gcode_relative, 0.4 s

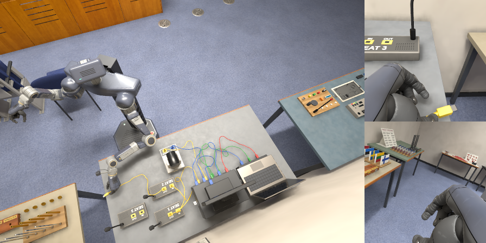R 412 -470 316, 47 -2 -88, 61 -72 34, 15, tips 15 26 125, 15 68 126, 7 43 74, -10 40 66, -22 39 60. L 638 238 55, 50 -36 -79, -58 -82 0, 16, tips 15 -25 125, 15 -68 126, 6 -44 74, -10 -40 66, -21 -39 60. Base. Camera 582 779 1477, -41 -13 -90, -31 95 0

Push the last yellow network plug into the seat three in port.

T1 G91 G1 X0.0 Y0.0 Z0.0 A0.0 B0.0 C0.0 S14.9
T2 G91 G1 X11.9 Y-10.6 Z-21.7 A0.0 B0.0 C0.0 S16.2
